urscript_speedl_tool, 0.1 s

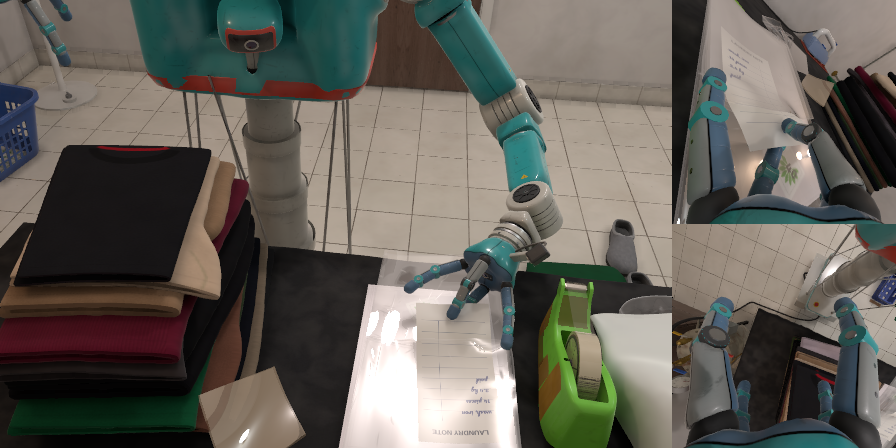R -436 324 825, -9 97 24, 85 20 -49, 126, tips 0 -73 123, 72 0 123, 0 73 123, -73 0 123. L 161 618 575, -64 28 -72, -18 -96 -21, 0, tips 0 6 125, 79 0 121, 0 -4 127, -75 0 122. Camera 1462, 0 62 78, 100 0 0

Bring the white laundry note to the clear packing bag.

speedl(in_tool([0.000, 0.000, 0.000, 0.00, 0.00, 0.00]), a=5) # right
rq_move(0) # right
set_thumb([0.000, 0.000, 0.000]) # right
set_index([0.000, 0.000, 0.000]) # right
set_middle([0.000, 0.000, 0.000]) # right
set_ring([0.000, 0.000, 0.000]) # right
speedl(in_tool([-0.002, 0.013, 0.000, 0.59, -0.04, 0.01]), a=5) # left
rq_move(255) # left
set_thumb([0.000, 0.062, 0.029]) # left
set_index([0.026, 0.000, -0.015]) # left
set_middle([0.000, -0.074, 0.042]) # left
set_ring([-0.034, 0.000, -0.014]) # left
